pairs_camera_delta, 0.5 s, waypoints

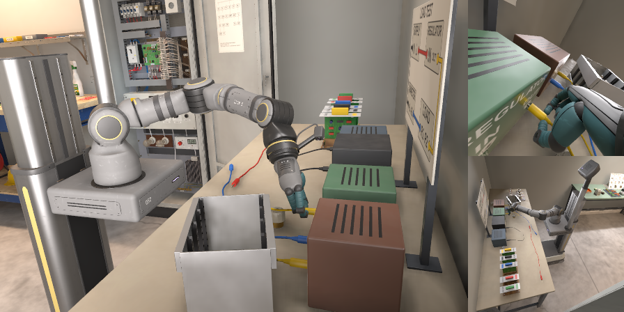R 139 113 692, 37 91 21, -26 31 -91, 6, tips 13 25 89, 15 49 91, 5 38 53. Base. Camera 372, -7 -95 -31

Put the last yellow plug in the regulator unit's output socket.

position x=-8 y=-1 z=+3 rotation rx=+0.0 ry=+0.0 rz=+0.2 grip=+5 thumb thumb_x=+1 thumb_y=-2 thumb_z=+1 index index_x=-1 index_y=+6 index_z=+0 middle middle_x=+0 middle_y=-1 middle_z=+9 | base forward=+0 left=+0 turn_left=+0.0
